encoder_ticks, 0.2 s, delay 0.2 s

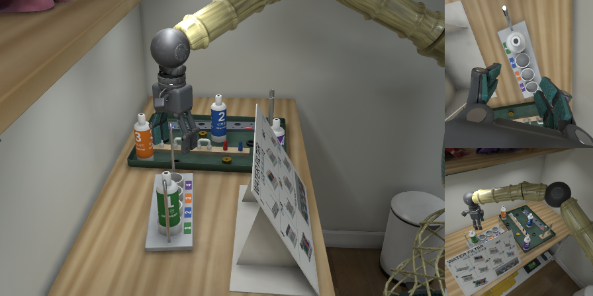R joints 120 5 46 65 -44 -72 -15, 908 38 1028, 1 0 -100, 82 -58 1, 76. Torso joints 596. Base. Camera 814 1047 1557, -2 -88 -48, -100 2 0
3414,2105,2571,2788,1549,1231,1881,76,596,0,0,2048

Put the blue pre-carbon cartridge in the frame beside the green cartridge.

3460,2210,2544,2908,1523,1260,1867,76,596,0,0,2048
